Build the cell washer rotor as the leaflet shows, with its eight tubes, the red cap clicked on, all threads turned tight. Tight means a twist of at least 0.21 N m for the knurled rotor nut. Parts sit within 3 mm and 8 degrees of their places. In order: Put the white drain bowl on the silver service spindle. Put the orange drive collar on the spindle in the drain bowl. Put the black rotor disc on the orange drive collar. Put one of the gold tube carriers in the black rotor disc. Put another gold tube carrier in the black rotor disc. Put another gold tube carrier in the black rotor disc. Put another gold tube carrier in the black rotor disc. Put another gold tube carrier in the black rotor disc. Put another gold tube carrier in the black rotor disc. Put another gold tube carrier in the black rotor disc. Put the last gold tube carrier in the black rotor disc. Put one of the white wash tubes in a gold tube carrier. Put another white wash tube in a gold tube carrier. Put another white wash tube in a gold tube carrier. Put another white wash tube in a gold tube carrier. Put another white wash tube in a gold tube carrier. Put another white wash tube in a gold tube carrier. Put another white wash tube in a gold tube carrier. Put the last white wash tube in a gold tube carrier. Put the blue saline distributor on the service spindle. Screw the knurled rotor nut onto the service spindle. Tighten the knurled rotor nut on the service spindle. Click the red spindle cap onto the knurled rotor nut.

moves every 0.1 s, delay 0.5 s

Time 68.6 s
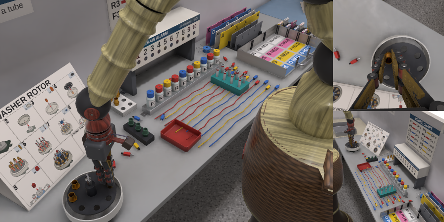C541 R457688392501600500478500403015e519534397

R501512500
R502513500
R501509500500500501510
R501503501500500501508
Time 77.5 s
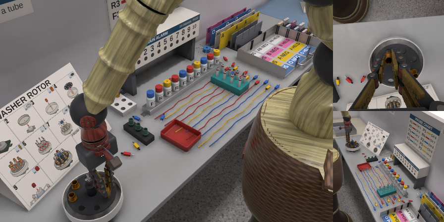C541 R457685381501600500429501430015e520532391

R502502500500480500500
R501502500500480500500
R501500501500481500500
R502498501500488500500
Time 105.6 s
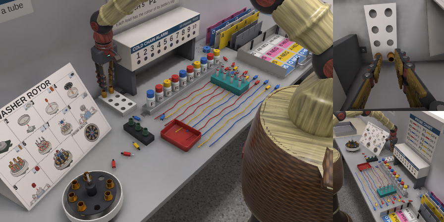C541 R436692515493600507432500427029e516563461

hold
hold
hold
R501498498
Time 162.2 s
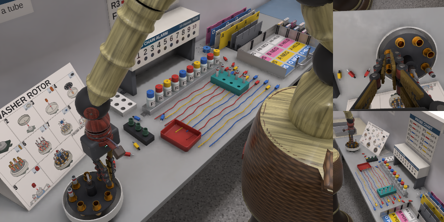C541 R457688392501600500432501427009e518532397

R502485502
R505475506500500500506
R515475522
R526484539
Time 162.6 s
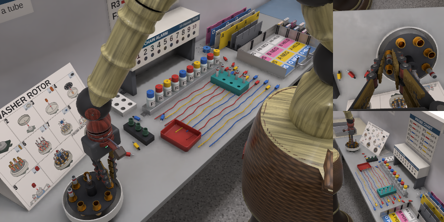C541 R457688392501600500432501427018e518533397

R534491552
R536495557
R536497558
R536498557
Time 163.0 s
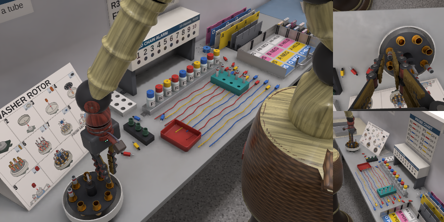C541 R458682393501600500432501427018e521529398

R537498556
R537498557
R537499558
R538500558
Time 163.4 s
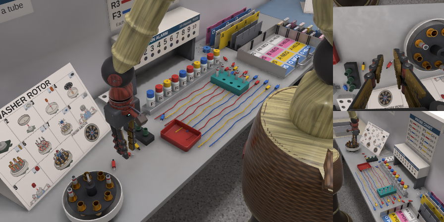C541 R472679415500600499432500427024e528522408

R538500558
R537500558
R537501558
R537501558
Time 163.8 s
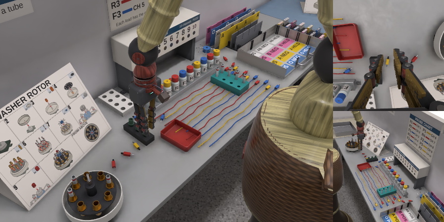C541 R484678435500600499432499427024e536518422

R537501558
R536501557
R536502557
R536502557
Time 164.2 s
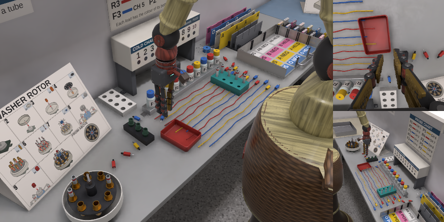C541 R501679461500600499432499427024e543517436

R537502557
R537502557
R537503557
R536503557502500498500
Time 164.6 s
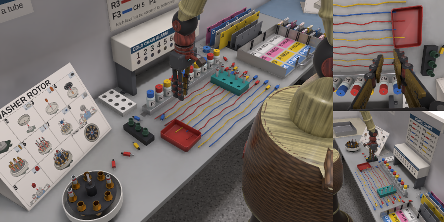C541 R516680485500600498432499427024e552518450

R536504557
R535504556
R536505556
R535506555
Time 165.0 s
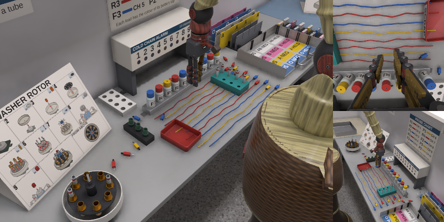C541 R530681509499600498432499427024e561522463

R531508548
R525510538
R515510523
R506510510
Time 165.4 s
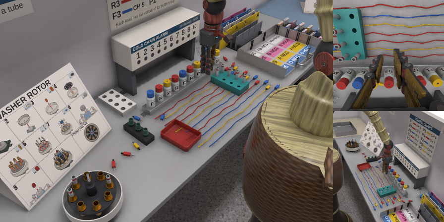C541 R545684532501600499432500427024e569528476

hold
R500501499
hold
hold
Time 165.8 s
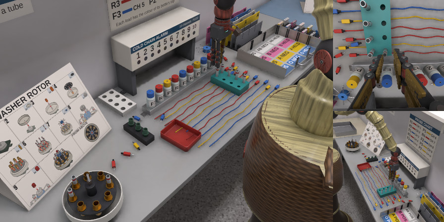C541 R557688551500600499432500427024e576536487

hold
hold
R500498497
R499498497
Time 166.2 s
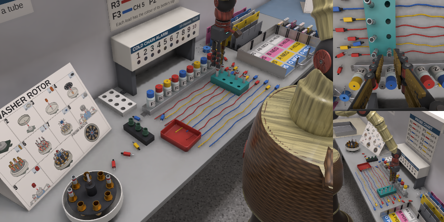C541 R557690552501600500432501427024e577539489

hold
hold
hold
R501506498
